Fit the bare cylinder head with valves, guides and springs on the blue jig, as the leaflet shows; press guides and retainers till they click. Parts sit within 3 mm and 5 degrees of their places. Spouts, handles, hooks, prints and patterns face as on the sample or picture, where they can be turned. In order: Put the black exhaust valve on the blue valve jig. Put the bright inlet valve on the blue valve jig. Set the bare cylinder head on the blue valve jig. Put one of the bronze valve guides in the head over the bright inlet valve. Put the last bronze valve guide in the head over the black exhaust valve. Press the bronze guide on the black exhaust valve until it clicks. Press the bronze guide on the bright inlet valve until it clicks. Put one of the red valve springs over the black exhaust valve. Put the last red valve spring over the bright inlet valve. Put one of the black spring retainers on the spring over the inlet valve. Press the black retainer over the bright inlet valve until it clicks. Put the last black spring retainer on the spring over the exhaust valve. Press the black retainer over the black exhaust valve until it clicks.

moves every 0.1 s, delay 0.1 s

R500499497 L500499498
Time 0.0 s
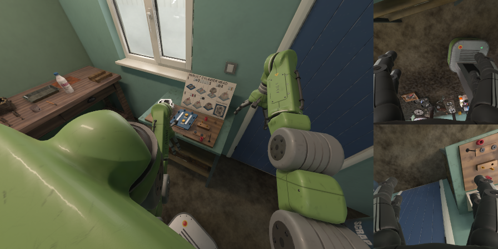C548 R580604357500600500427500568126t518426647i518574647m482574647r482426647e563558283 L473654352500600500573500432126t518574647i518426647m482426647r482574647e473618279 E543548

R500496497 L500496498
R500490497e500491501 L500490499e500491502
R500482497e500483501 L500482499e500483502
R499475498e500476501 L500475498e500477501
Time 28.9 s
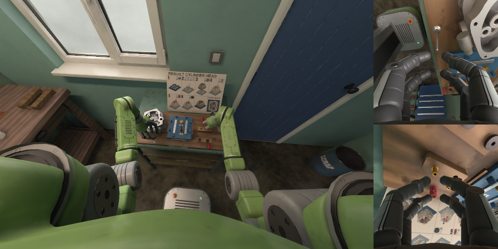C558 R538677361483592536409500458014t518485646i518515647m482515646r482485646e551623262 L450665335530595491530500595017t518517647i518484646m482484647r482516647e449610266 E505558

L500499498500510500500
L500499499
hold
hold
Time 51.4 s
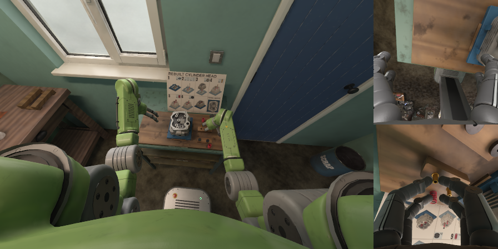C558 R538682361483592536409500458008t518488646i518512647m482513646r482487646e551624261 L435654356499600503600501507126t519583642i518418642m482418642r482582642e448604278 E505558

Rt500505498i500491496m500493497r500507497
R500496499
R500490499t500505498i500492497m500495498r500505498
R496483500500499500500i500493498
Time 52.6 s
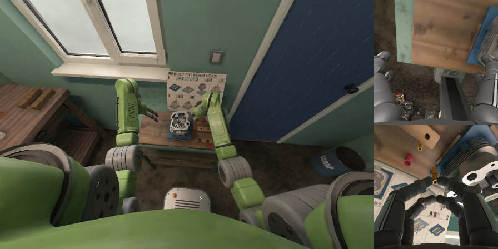C558 R514660368479592533416501446005t518489646i518510646m482507644r482493644e545617272 L435654356499600503600501507126t519583642i518418642m482418642r482582642e448604278 E505558

R458481512500494501500
R460484511500493501500
R464488510500494501500
R472493507500496500500
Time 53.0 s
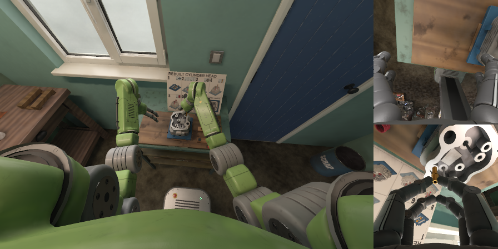C558 R498653373477592531420500439005t518489646i518510646m482507644r482493644e537610282 L435654356499600503600501507126t519583642i518418641m482418642r482582642e448604278 E505558

R482496504500497500500 L501499499
R491497502
R498498500501499501500
hold
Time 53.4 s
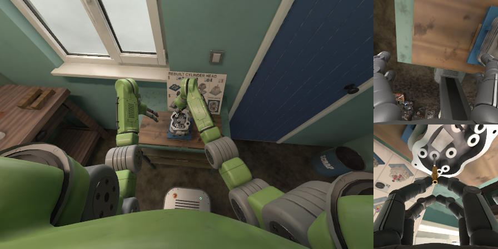C558 R489651376475592529423500436005t518489646i518510646m482507644r482493644e533607286 L435654356499600503600501507126t519583642i518418642m482418642r482582642e448604278 E505558

hold
hold
hold
R501504499
R501508499
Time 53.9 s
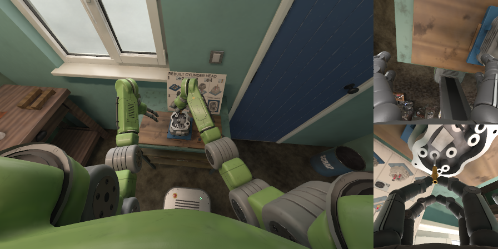C558 R489651376475592530424500435005t518489646i518510646m482507644r482493644e533607286 L435654356499600503600501507126t519583642i518418641m482418642r482582642e448604278 E505558

R501510499
R501510499
R501514499
R501518499
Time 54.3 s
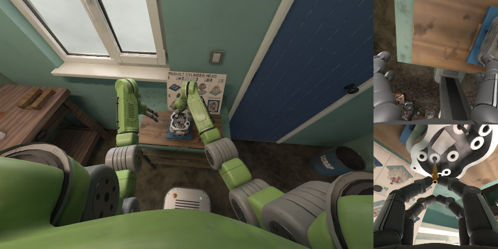C558 R489655376475592530424500435005t518489646i518510646m482507644r482493644e533609286 L435654356499600503600501507126t519583642i518418642m482418642r482582642e448604278 E505558

R501517499
R501515499
R501512499
R501510499
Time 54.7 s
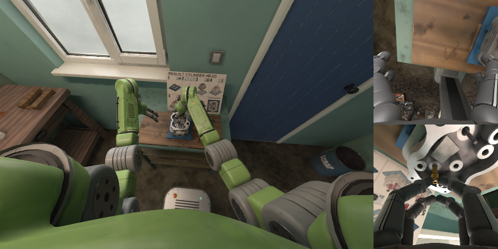C558 R489663376475592530424500435005t518489646i518510646m482507644r482493644e533611286 L435654356499600503600501507126t519583642i518418641m482418642r482582642e448604278 E505558

hold
hold
R501499498
hold
